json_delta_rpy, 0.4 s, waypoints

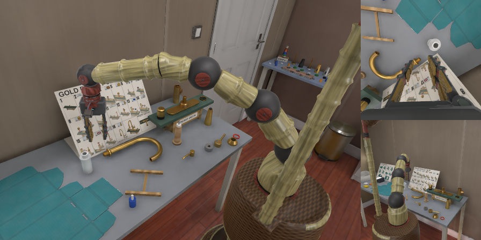R 648 487 173, 0 0 -100, 54 84 0, 43. Base. Camera -116 773 818, 57 -59 -57, -67 -74 9

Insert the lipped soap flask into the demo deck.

{"arm": {"position": {"x": -5.4, "y": 69.9, "z": -24.6}, "rotation": {"roll": 0.4, "pitch": 0.3, "yaw": 4.8}}, "base": {"forward": -0.1, "left": -0.2, "turn_left": 0.0}}
